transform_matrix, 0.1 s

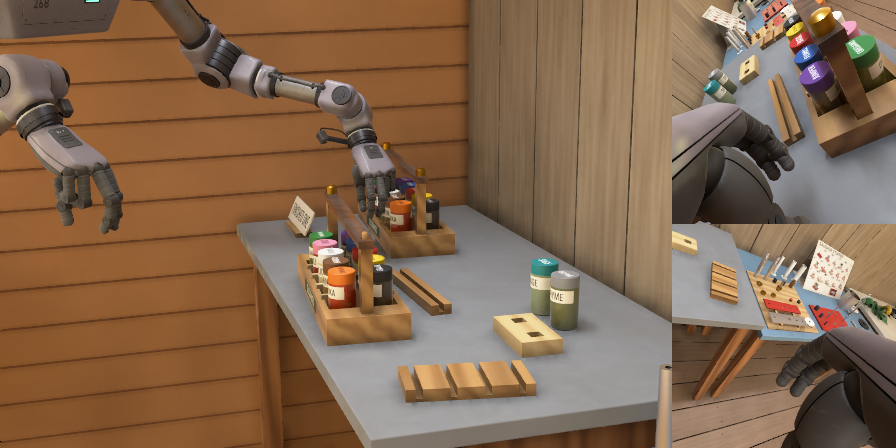R 385 -300 269, 0 0 -100, 100 0 0, 63, tips 14 8 124, 24 85 125, 5 85 126, -11 40 66, -27 38 59. L 403 501 116, 0 0 -100, -79 61 0, 42, tips 15 -19 124, 23 -75 126, 5 -76 126, -11 -40 66, -27 -37 59. Base. Camera 1379 -1289 588, -49 84 -24, 86 50 -3
right matrix: 0.001 1.000 0.000 0.385 1.000 -0.001 0.003 -0.300 0.003 0.000 -1.000 0.269; gripper: 0.063; thumb: 0.014 0.008 0.124; index: 0.024 0.085 0.125; middle: 0.005 0.085 0.126; ring: -0.011 0.040 0.066; little: -0.027 0.038 0.059
left matrix: -0.609 -0.793 0.000 0.403 -0.793 0.609 -0.005 0.501 0.004 -0.003 -1.000 0.116; gripper: 0.042; thumb: 0.015 -0.019 0.124; index: 0.023 -0.075 0.126; middle: 0.005 -0.076 0.126; ring: -0.011 -0.040 0.066; little: -0.027 -0.037 0.059
base: 0.000 0.000 0.000

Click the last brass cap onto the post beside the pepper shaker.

right matrix: 0.001 1.000 0.000 0.385 1.000 -0.001 0.004 -0.300 0.004 0.000 -1.000 0.269; thumb: 0.015 0.008 0.124; ring: -0.012 0.040 0.066
left matrix: -0.721 -0.693 0.000 0.393 -0.693 0.721 0.002 0.520 -0.001 0.001 -1.000 0.078; thumb: 0.015 -0.018 0.124; middle: 0.005 -0.076 0.125; ring: -0.011 -0.040 0.065; little: -0.027 -0.038 0.059
